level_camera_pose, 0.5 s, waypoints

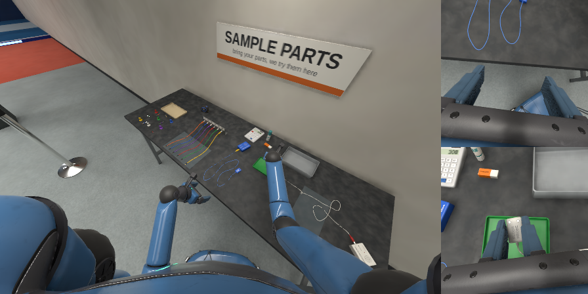R 330 759 553, 32 77 56, 87 0 -49, 25. L -99 734 325, 44 79 42, 69 0 -73, 93. Base. Camera 1667, 0 76 65, 100 0 0
R583690388532577556587500451025 L475683331544579542569500427093 B500500500

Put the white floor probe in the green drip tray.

R583690388531577556587500451000 B509509495
